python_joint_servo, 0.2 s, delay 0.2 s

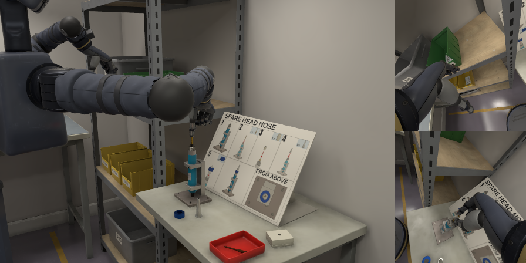R joints 91 79 -88 116 100 -54 6, 472 -276 240, -11 18 -98, 85 53 0, 0, tips 15 35 125, 16 57 126, 6 44 69, -10 41 61, -21 40 55. L joints 115 45 -75 135 88 -101 89, 385 126 389, 0 0 -100, -100 0 0, 96, tips 15 12 123, 21 -106 124, 4 -106 125, -13 -107 122, -28 -104 102. Torso joints 675. Base. Camera -326 -1102 532, 68 69 -25, 71 -71 -1
right.servo_j([1.584, 1.382, -1.544, 2.016, 1.738, -0.946, 0.103])
right.gripper.move(0.000)
right.move_thumb(0.015, 0.035, 0.125)
right.move_index(0.016, 0.057, 0.126)
right.move_middle(0.006, 0.044, 0.069)
right.move_ring(-0.010, 0.041, 0.061)
right.move_little(-0.021, 0.040, 0.055)
left.servo_j([1.999, 0.788, -1.309, 2.356, 1.538, -1.754, 1.546])
left.gripper.move(0.096)
left.move_thumb(0.015, 0.012, 0.123)
left.move_index(0.021, -0.106, 0.124)
left.move_middle(0.004, -0.106, 0.125)
left.move_ring(-0.013, -0.107, 0.122)
left.move_little(-0.028, -0.104, 0.102)
torso.move(0.675)
base.move(0.000, 0.000, 0.000)

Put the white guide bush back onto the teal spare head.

right.servo_j([1.539, 1.385, -1.564, 2.018, 1.709, -0.891, 0.091])
right.move_thumb(0.016, 0.041, 0.123)
right.move_index(0.017, 0.052, 0.125)
right.move_ring(-0.010, 0.041, 0.062)
